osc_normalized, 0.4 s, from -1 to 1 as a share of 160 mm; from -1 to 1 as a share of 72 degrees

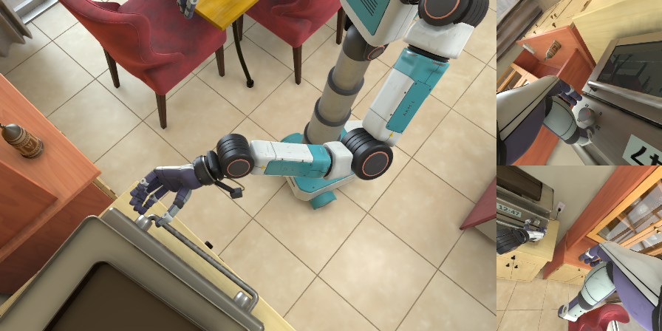R 451 30 522, 0 0 -100, 100 0 0, 93, tips 15 -10 122, 21 103 119, 4 105 123, -13 105 119, -28 101 98. L 721 275 268, 86 50 0, -44 75 50, 57, tips 15 -11 122, 21 -83 123, 4 -82 123, -12 -85 120, -28 -85 106. Camera 619 540 1043, -16 -34 -93, -91 41 1

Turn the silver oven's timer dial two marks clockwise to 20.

[0.000, 0.000, 0.000, 0.000, 0.000, 0.000, -1.00, 0.000, 0.000, 0.000, 0.000, 0.000, 0.000, 0.000, 0.000, 0.000, 0.000, 0.000, 0.000, 0.000, 0.000, 0.000, 0.082, 0.049, -0.003, 0.000, 0.000, 0.000, 0.05, 0.001, -0.019, 0.000, 0.000, 0.039, 0.000, 0.000, 0.044, 0.000, 0.000, 0.033, 0.000, 0.000, -0.002, 0.001]
